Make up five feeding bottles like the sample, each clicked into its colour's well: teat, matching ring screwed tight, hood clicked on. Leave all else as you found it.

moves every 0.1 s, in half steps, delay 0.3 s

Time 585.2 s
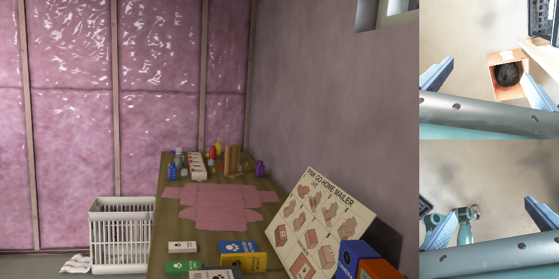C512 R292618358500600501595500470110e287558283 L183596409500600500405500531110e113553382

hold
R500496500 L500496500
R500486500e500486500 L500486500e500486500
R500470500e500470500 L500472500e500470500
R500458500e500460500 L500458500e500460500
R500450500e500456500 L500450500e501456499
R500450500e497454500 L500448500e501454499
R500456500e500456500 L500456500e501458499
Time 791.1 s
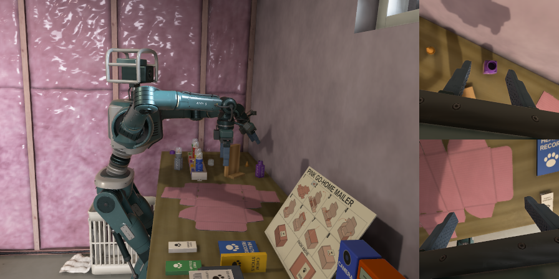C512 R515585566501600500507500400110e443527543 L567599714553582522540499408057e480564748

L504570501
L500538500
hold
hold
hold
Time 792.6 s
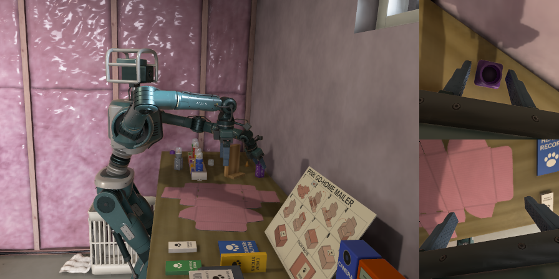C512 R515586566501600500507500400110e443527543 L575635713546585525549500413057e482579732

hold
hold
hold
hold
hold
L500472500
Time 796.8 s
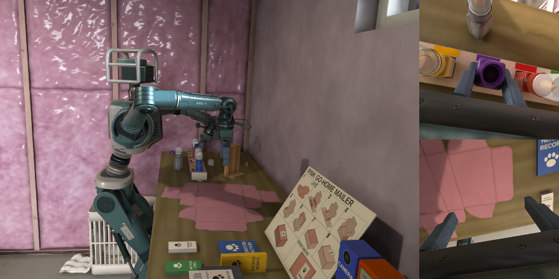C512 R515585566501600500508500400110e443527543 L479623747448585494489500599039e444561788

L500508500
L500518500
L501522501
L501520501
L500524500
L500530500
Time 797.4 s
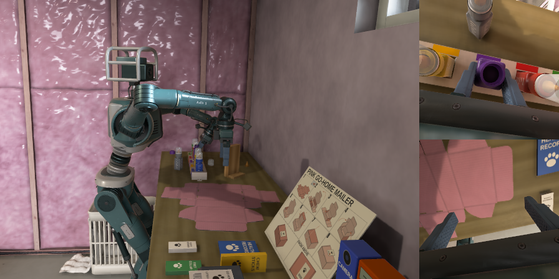C512 R515586566501600500508500400110e444525543 L479625747448585494489500599039e445560787

L500532500
L500528500
L500524500501500501500
L499520501
L497526503
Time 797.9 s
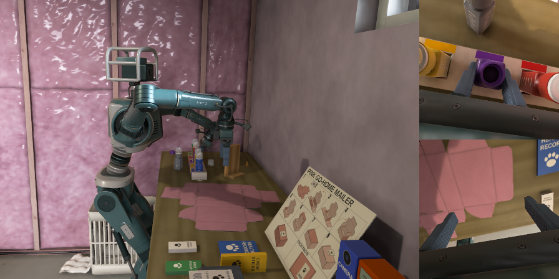C512 R515586566501600500508500400110e444525543 L479633747447585494489500599039e446563787

L496532504
L496534504
hold
hold
L499518501
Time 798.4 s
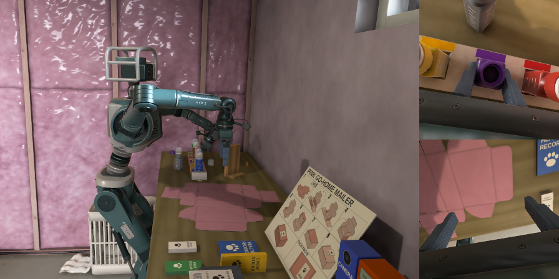C512 R515585566501600500508500400110e444525543 L479635747446584494489500599039e447564786

L500504500500500500518
L500502500
L500500500
hold
hold
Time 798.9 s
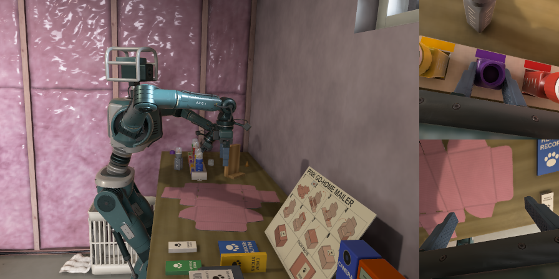C512 R515586566501600500507500400110e444526543 L479635747447584494489500599042e447564786

hold
L500472500
L501442499500498500500e492476506
L514424499501486499500e492468503
L530424503500470497480
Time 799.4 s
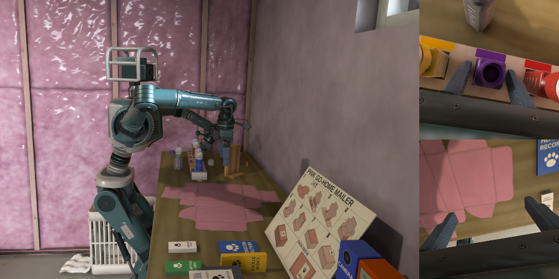C512 R515585566501600500508500400110e444525543 L479635747447584494489500599057e447564786

L557456506500446497500
L581496509500424497500
L593520511501414499500
L595524511503412497500
L597524512504412496500e517508491
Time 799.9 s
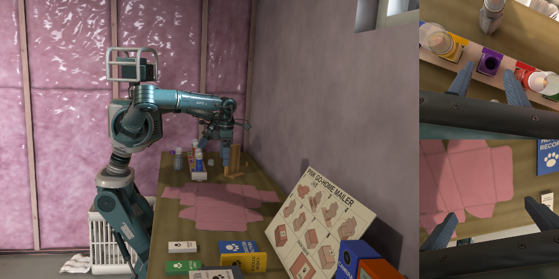C512 R515585566501600500507500400110e444525543 L486618747451586482465500594044e445559787

L597524515504412496500e515504492
L599526516504412498500e515506489
L599526519504412498500
L599526522504412498500
L597524523504412498500
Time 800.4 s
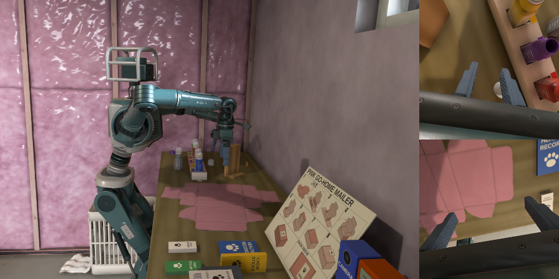C512 R515585566501600500508500400110e444525543 L513624750481587455407500537037e449561785

L597524523506412500500
L596524525504414501500
L593524525504414501500
L588524525504418501500e552498455
L570518520504436501500
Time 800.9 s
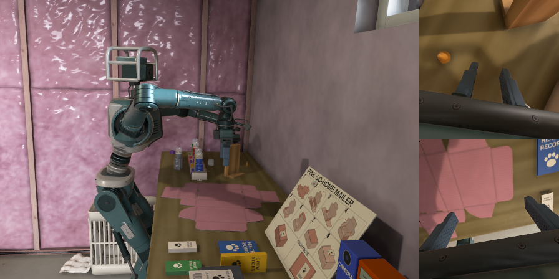C512 R515585566501600500508500400110e444525543 L540630756519589459410499456037e455564780

L549510515503454500500
L525506509503474500500
L509504502
hold
hold
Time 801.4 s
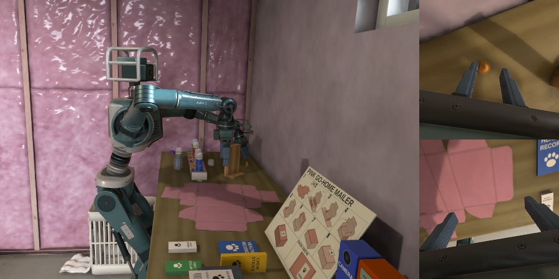C512 R515586566501600500507500400110e444525543 L560635762538590481456499410037e467564769

hold
hold
L499516501
L499530501
L500538500
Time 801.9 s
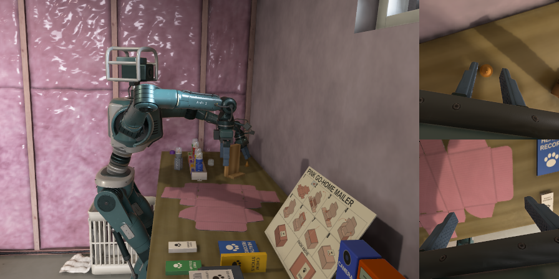C512 R515585566501600500508500400110e444525543 L561636762539591483460500408037e468564768

L500538500
L500532500
L500520500
L500510500
hold
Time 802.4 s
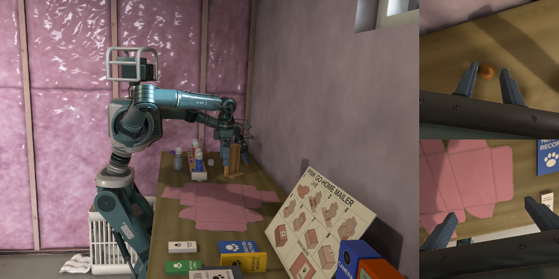C512 R515586566501600500508500400110e444525543 L561644762539591483460500409037e469569767

hold
L500500500499500501477
hold
L499500499500500500500
hold
hold
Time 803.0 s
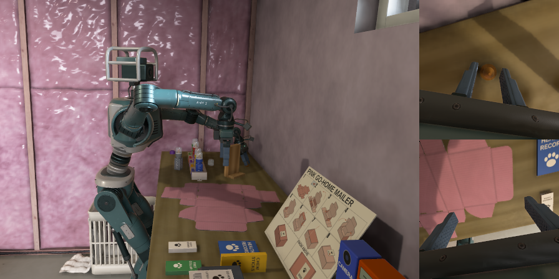C512 R515585566501600500508500400110e444525543 L561646762539591483460500409034e469571765

hold
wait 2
L487482496500508500500
L468464493500518500500
L437456486500536500500
L407458478500554500500
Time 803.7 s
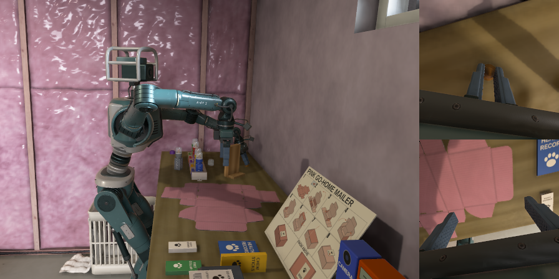C512 R515585566501600500508500400110e444525543 L561646762539591483460500409017e469571766

L394460474500560500500
L390460473499562501500
L387460473499564501500
L385460475499566501500e432482536
L387458476499564501500
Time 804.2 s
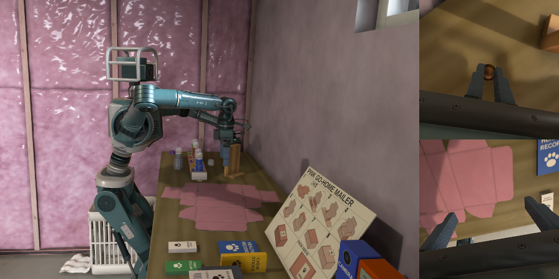C512 R515585566501600500508500400110e444525543 L542635758530591470429501430017e454562782

L387458476499564501500
L387460476499564501500
L386460477499564501500
L389462480500564500500
L397468483501558501500
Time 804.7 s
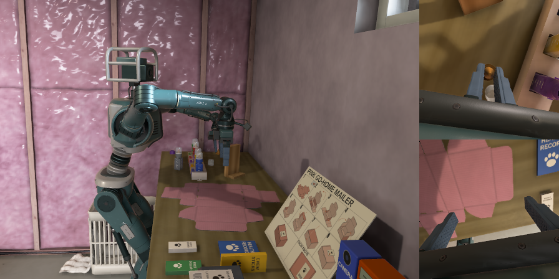C512 R515586566501600500507500400110e444526543 L510623751508591458401501483017e434559792

L426488487500542503500
L456506492499526501500
L479510497499514501500
hold
hold
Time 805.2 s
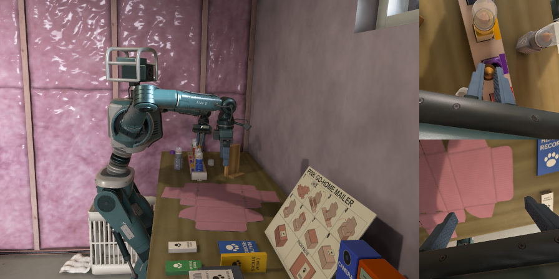C512 R515585566501600500508500400110e444526543 L483615746486591461406501535017e421559796

hold
L500510500
L500520500501502501500e504494498
L500520500
L501514501500500500500
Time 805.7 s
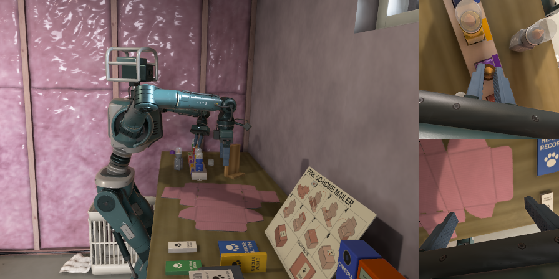C512 R515586566501600500508500400110e444526543 L480616746483591461409500541017e420560796

L500510500
L500508500
hold
hold
L500502500500500500520
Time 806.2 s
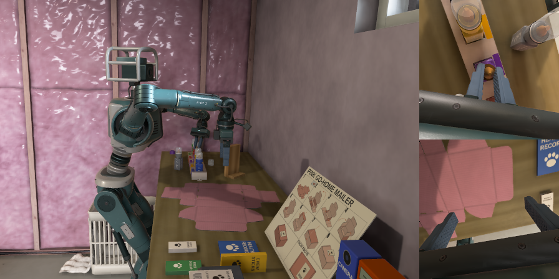C512 R515586566501600500508500400110e444525543 L480621746482591462409500541017e421559796

hold
hold
hold
hold
hold
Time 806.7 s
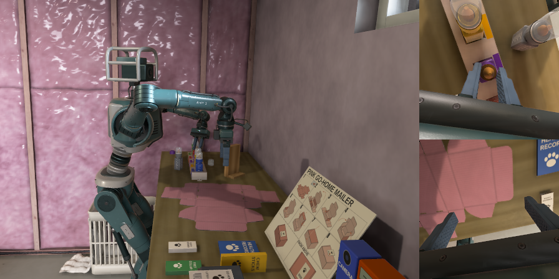C512 R515586566501600500508500400110e444525543 L480621746482591461409500541031e421560796

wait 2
L500474500
L497446503500498500521
L490426518501484499500
L479424538504468498500
L467454567510446498500
L456490590514426499500
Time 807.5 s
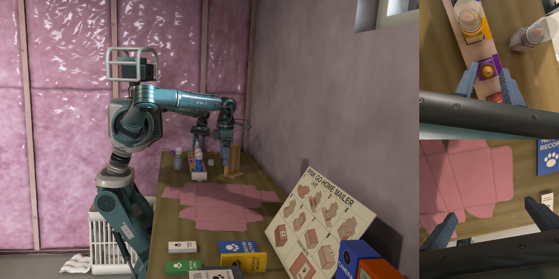C512 R515586566501600500508500400110e444525543 L480615746483591462409500541039e420559796

L450510597516418501500
L448516599516418503500e397542480
L447518600513420506500
L447520600512420508500
L446520602513418509500
